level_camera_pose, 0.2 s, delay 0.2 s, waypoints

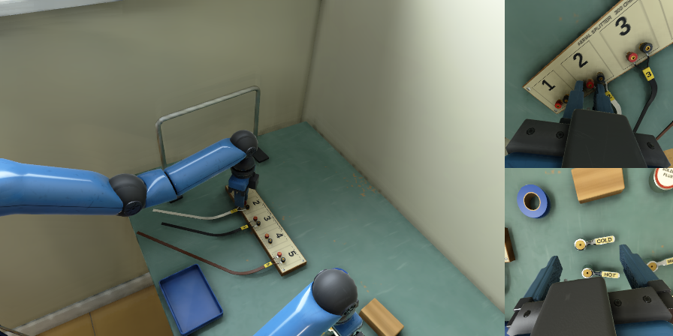R 224 794 334, 25 96 16, 57 -1 -82, 94. L 7 851 730, 0 100 0, -33 0 -94, 20. Camera 888, 3 70 71, 100 -5 0
R556699334525596516557499418094 L502713433500600500467500406020

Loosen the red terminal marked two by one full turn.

L504713434500600500404500472020
